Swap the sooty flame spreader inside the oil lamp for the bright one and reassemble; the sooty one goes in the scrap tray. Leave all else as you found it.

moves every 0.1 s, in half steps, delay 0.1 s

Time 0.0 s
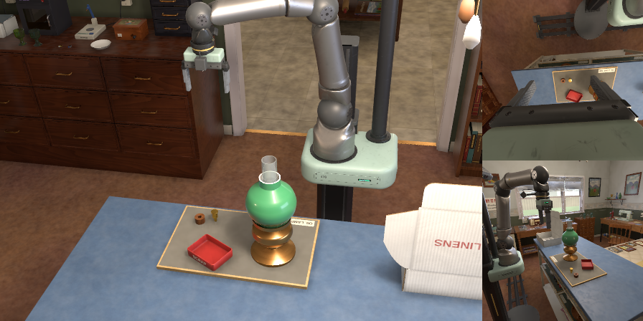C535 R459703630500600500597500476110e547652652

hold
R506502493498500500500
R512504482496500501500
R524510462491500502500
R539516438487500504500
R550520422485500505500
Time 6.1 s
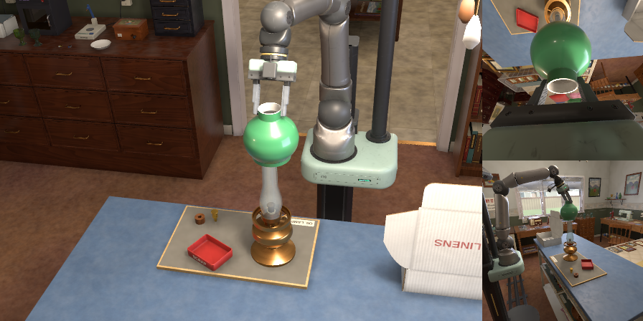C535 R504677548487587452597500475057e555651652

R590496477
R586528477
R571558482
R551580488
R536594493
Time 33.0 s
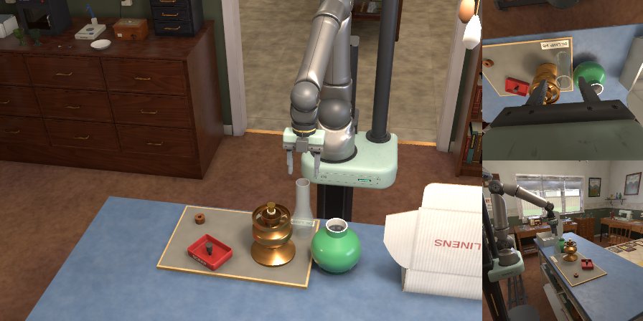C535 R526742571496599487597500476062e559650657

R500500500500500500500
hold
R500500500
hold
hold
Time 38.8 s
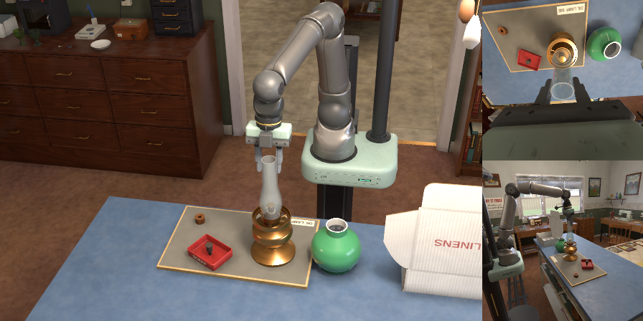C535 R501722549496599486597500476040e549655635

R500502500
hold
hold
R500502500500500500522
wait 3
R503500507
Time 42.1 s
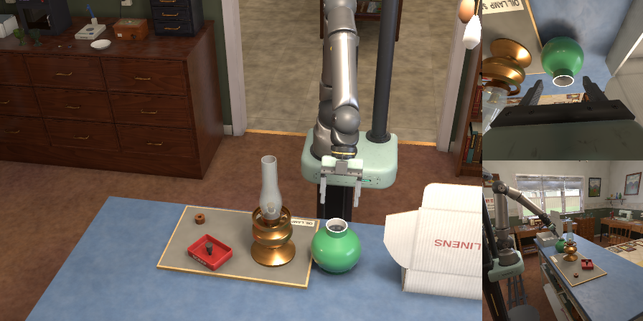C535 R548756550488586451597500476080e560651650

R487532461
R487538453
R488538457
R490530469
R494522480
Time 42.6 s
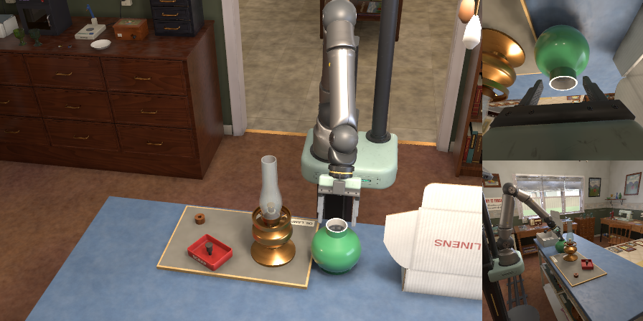C535 R545764539488587452597500476080e557653637

R496516487
R499508496
hold
hold
hold
R500500500500502500470
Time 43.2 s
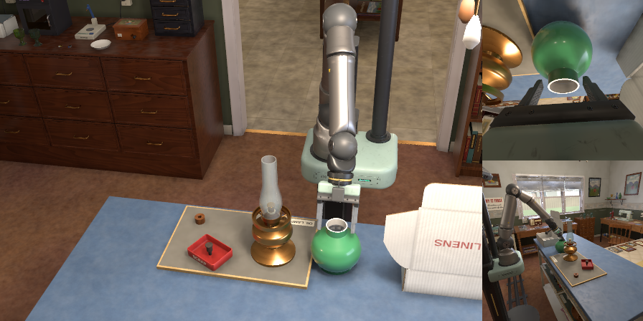C535 R544767537488586451597500476080e557655632

hold
hold
hold
R500498500
R500488500
R500472500500500500490
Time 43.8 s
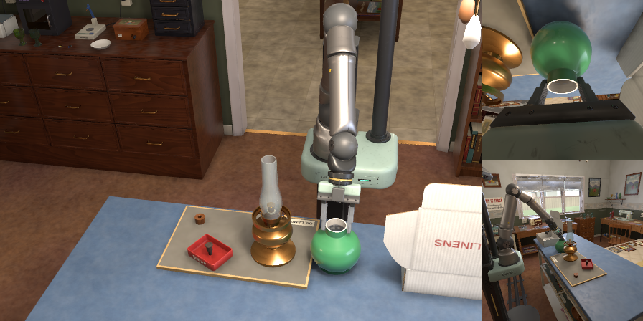C535 R544767537487586451597500475058e557655632

R498446500
R494422501
R489404504
R483398505
R481398504
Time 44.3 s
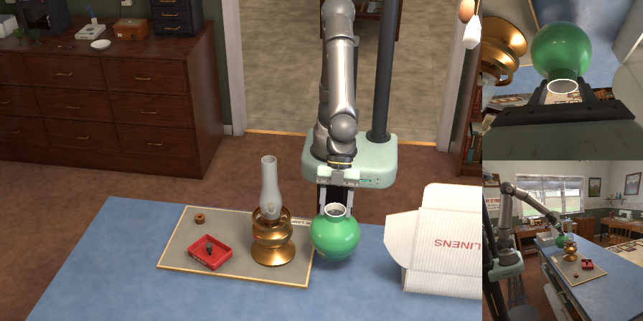C535 R543751538487587452597500475057e557652643

R478400506
R478400506
R476400505
R477400504
R479400504
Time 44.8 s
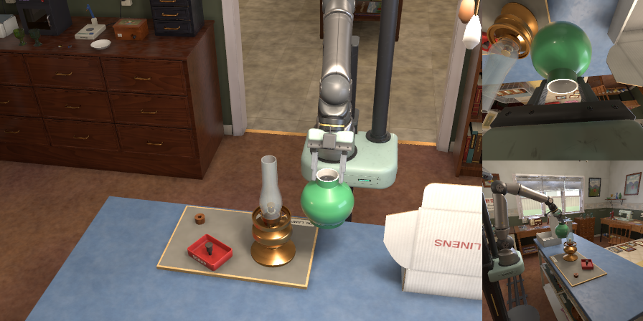C535 R537723539487587452597500475057e560650654

R478400506
R476400505
R476400505
R476400505
R472402507
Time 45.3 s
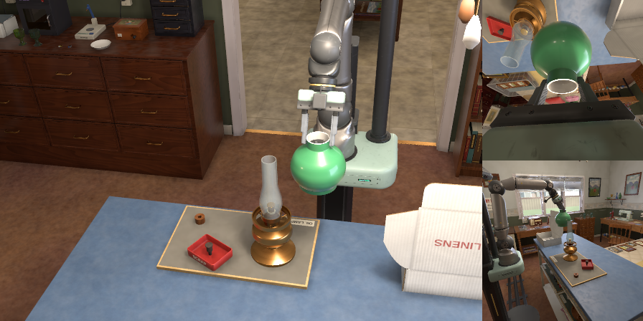C535 R530692541487587452597500475057e560650656

R464410507
R444430513
R425452520
R414480521
R412508523
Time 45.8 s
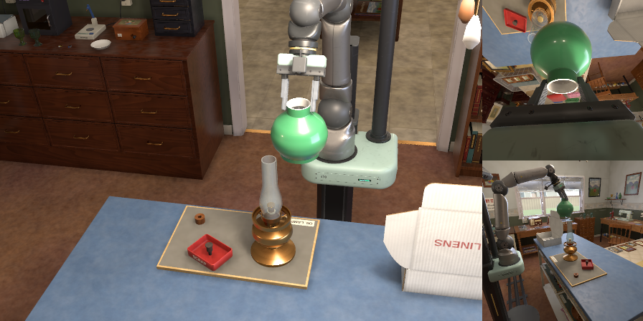C535 R517673544487587452597500475057e557651652

R429536518
R451560512500500500500
R476582507
R491594504
R498600502
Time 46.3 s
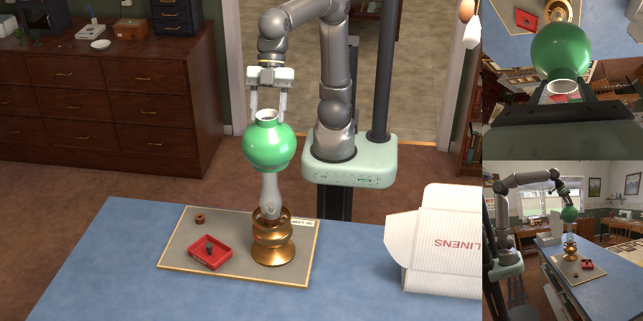C535 R501689548488586451597500475057e555651653

R500598502
R502586502
R502572502
R502564500
R500558500
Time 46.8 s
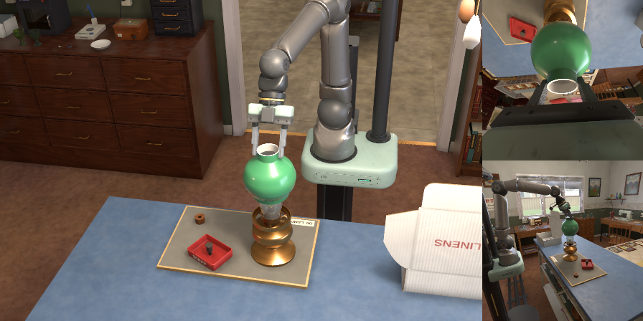C535 R500711548487586451597500475057e555651653

R500552500
R500546502
R502532502
R500518502
R500506500
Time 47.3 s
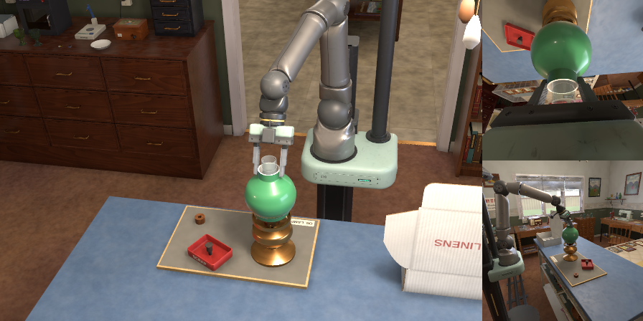C535 R500725548487586451597500475057e554651651

R500500500
hold
hold
hold
R502506500
R502514502
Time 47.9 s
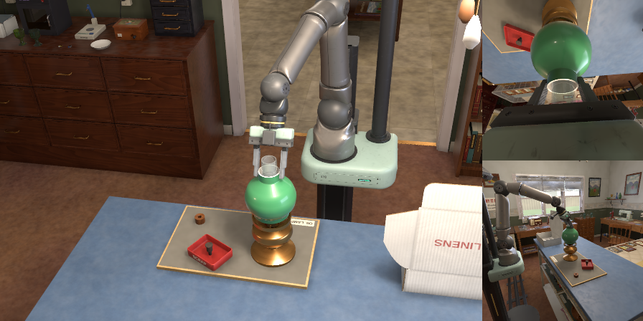C535 R501727548487587452597500475057e554651651

R502518502
R500518502
R500516500
R500512500
R500506500
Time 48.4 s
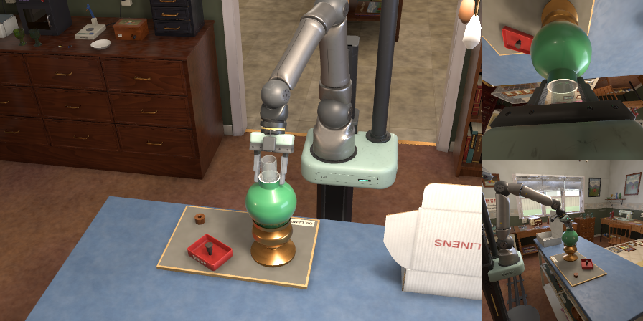C535 R501731549487587451597500475057e554651650

hold
hold
R500498500
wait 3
R500500500500500500527
hold
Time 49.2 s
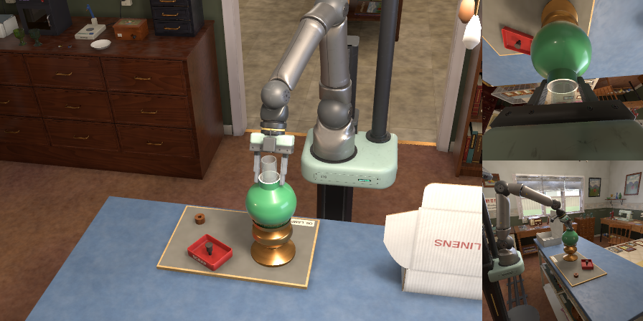C535 R501732548487587452597500475057e553651649

hold
hold
R502498502
R502492511
R505482524
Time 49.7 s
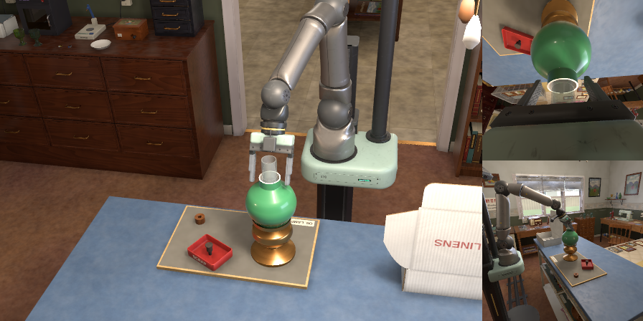C535 R501731549487587452597500475084e554651650

R512466543
R517456558500500500526
R518452571
R517456569
R515466556
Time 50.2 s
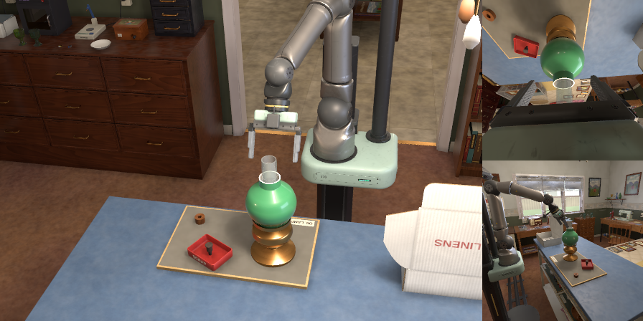C535 R505720566487586451597500475110e562650667

R511478537
R506488522
R502492513
hold
hold
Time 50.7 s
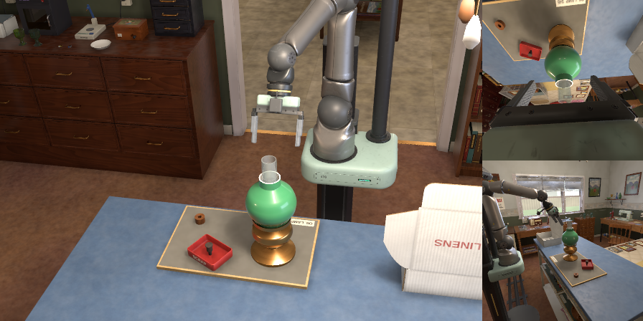C535 R506716572487587452597500475110e566651673

hold
hold
hold
hold
hold
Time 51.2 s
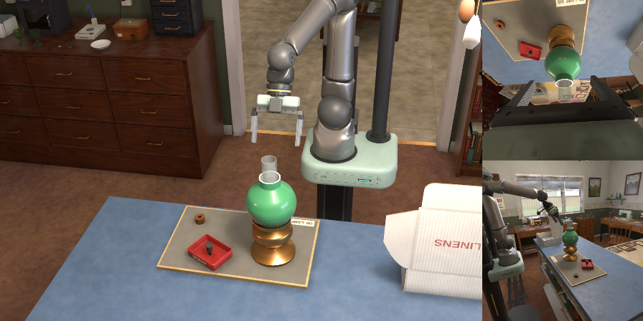C535 R506716572487587452597500475110e566651673

hold
hold
hold
hold
hold
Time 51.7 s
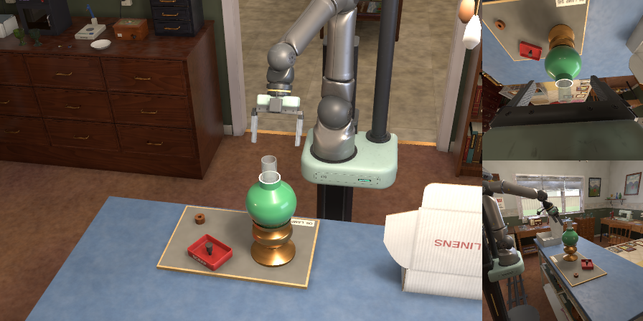C535 R506716571487587452597500475110e566651673

done
